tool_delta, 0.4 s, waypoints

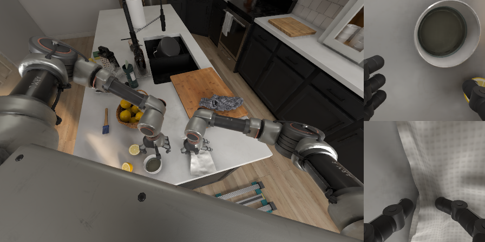R 53 691 266, 0 100 0, 96 1 27, 24, tips 0 -22 145, 23 102 129, 0 20 146, -23 102 129. L -130 628 252, -8 100 -2, -96 -9 -26, 90, tips 0 54 145, 23 -54 146, 0 -54 147, -23 -54 147. Base. Head 15 56. Camera 722, 0 83 56, 100 0 0

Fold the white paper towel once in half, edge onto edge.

R500500502500500500501t500499500i500500500m500500500r500500499 L500500500500500500501t500501500i500500500m500500500r500501500 B500500500
